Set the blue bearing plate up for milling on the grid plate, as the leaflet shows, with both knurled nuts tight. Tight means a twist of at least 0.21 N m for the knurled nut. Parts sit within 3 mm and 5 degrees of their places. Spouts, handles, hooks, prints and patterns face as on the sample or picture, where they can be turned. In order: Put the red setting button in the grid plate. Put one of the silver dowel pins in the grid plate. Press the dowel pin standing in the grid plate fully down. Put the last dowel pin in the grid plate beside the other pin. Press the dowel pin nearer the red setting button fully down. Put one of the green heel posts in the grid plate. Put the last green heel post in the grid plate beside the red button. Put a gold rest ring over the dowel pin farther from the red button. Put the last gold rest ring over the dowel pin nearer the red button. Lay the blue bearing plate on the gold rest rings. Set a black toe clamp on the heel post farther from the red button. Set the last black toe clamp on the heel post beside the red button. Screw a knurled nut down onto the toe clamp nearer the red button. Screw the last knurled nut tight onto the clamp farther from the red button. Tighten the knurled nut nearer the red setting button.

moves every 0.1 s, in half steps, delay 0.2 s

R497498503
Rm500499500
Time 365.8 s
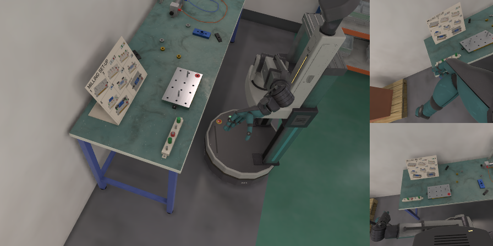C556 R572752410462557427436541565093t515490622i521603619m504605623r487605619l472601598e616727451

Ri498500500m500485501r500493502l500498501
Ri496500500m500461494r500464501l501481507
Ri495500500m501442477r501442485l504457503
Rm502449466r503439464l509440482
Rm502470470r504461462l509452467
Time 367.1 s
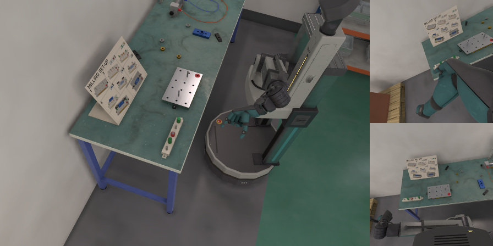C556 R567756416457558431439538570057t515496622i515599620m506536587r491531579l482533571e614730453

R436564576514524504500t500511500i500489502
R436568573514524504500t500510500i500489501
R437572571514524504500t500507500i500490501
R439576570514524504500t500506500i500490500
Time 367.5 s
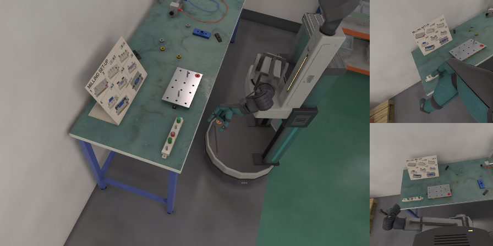C556 R552770432444562445451529582037t515509622i515586623m506536587r491531579l482533571e605742459

R441578566513524502500t500504500i500496500
R442582562514524501500t500505500i500496500
R443586559514524501500t500506500
R443588556514524501500t500497500i500497500
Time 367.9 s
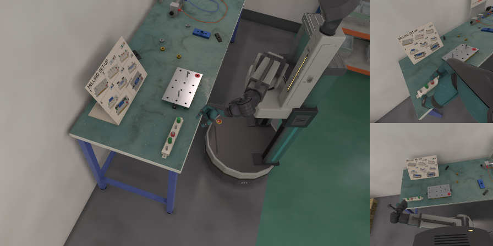C556 R539787448435565462466519592025t515516622i515576623m506536587r491531579l482533571e596757463

R443592551514524498500t501511497i501483497m500499498r500499497l501499498
R447594542514524498500t500498500i500498500m500500499r500500499l501500500
R453594534513522500500t500501500m500501500l500500501
R459586526512520498500t500502500i500502500m500501501l500500501
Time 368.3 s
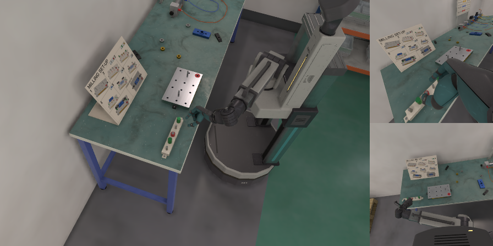C556 R527807460429568481482509598014t515522621i516566622m506536586r491531577l482532570e584774464

R466574516509516498500t500502500i500503500m500500501l500500501
R474558509506512498500
R481544506503506497500
R490528503
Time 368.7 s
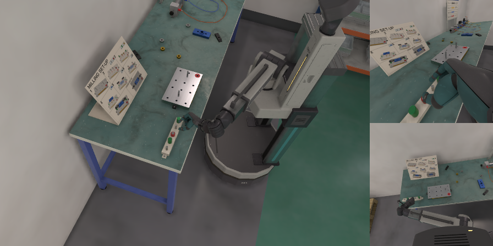C556 R519825465428569496496501600015t515523622i516570623m506537587r491531578l482532570e574791461

Ri499501500
R498502501
hold
hold
hold
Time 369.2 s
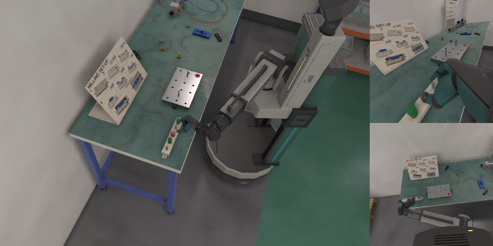C556 R517830465428569498498500600017t515522622i515573623m506536587r491532578l482532570e571797459

R497498503
R495498504
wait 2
R498504501
R495524497
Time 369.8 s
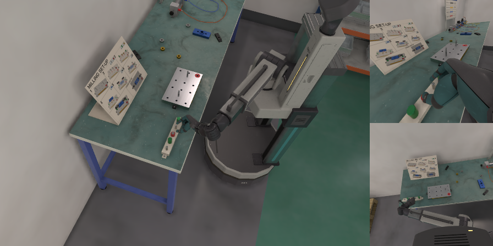C556 R517830466428569498498500600017t515522622i515573623m506536587r491532578l482532570e570797460

R491546492
R485552492
R481550496
R477538498
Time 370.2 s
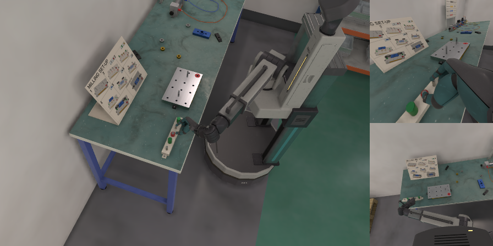C556 R516836465428569498498500600017t515522622i515573623m506536587r491532578l482532570e569801458

R479526500
R487512500
hold
hold
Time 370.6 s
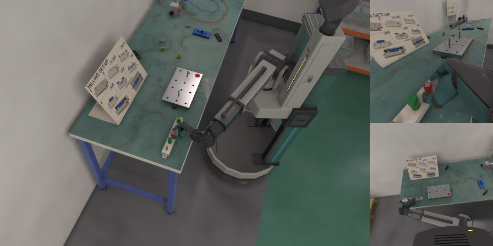C556 R511844464428569498498500600017t515522622i515573623m506536587r491532578l482532570e565809457

R497500503t499501500i500498500
R497502503t499505500i500495500
Rt500508500i501492499
Rt500511500i501490499
Rt500511500i501490498
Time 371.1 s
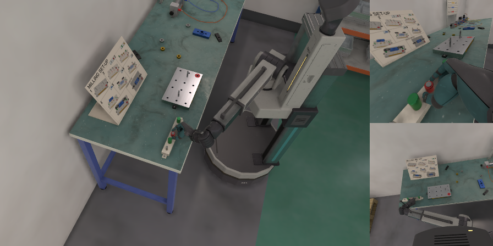C556 R511845464428569498498500600015t515524622i515571623m506536587r491532578l482532570e565809457

Rt500502499i500498500m500500499l501500500
Rt501508496i501491498m500499496r500499496l501500497
Rt502515493i503484496m500498496l502499496
Rm500498496r500499496
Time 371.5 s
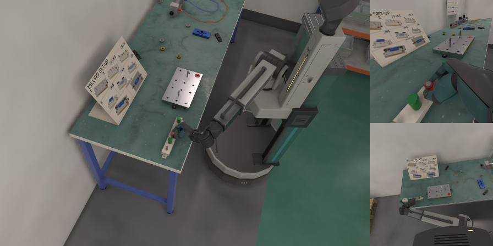C556 R511845464428569498498500600006t515530623i515566623m506536587r491532578l482532570e565809457

Rt502516494i503483496m500498496r500499496l502500496
R498498501m500498496r500499496l502500496
R498490501m501499496r500499496l501499496
R498480501m501499496r500499496l501499496
